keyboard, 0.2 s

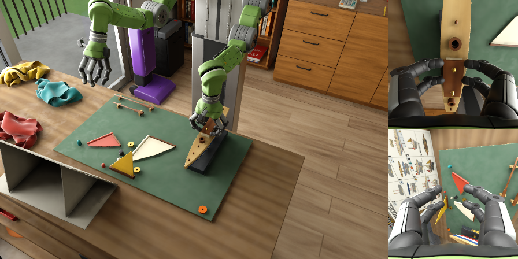R -370 680 975, -20 91 -37, 41 42 81, 40, tips 19 -28 146, 18 28 146, -18 28 146, -18 -28 146. L 58 807 839, -2 100 -2, -91 -1 42, 33, tips 18 25 129, 18 -24 129, -18 -24 129, -18 24 129. Base. Camera 935, 1 69 72, 100 -1 0

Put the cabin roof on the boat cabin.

L> x15 thumb 0 3 2 index 0 -6 2 middle 0 -6 2 ring 0 6 2
